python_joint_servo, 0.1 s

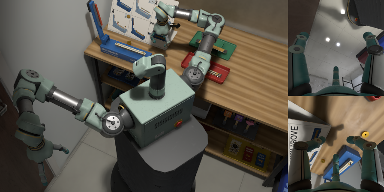R joints 102 62 -94 107 -128 117 67, 469 -370 895, 6 -8 -100, -47 88 -10, 63, tips 0 -39 147, 34 20 147, -34 20 147. L joints 116 31 45 124 10 125 58, 47 503 1051, 0 0 -100, 0 -100 0, 142, tips 0 82 147, 71 -41 147, -71 -41 147. Torso joints 242. Camera -587 496 2187, 49 -34 -80, -57 -82 1
right.servo_j([1.776, 1.081, -1.637, 1.861, -2.234, 2.047, 1.166])
right.gripper.move(0.063)
right.move_thumb(0.000, -0.039, 0.147)
right.move_index(0.034, 0.020, 0.147)
right.move_middle(-0.034, 0.020, 0.147)
left.servo_j([2.027, 0.541, 0.780, 2.170, 0.167, 2.188, 1.014])
left.gripper.move(0.142)
left.move_thumb(0.000, 0.082, 0.147)
left.move_index(0.071, -0.041, 0.147)
left.move_middle(-0.071, -0.041, 0.147)
torso.move(0.242)

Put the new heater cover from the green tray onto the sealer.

right.servo_j([1.798, 1.240, -1.662, 1.882, -2.242, 2.052, 1.041])
right.move_middle(-0.035, 0.020, 0.147)
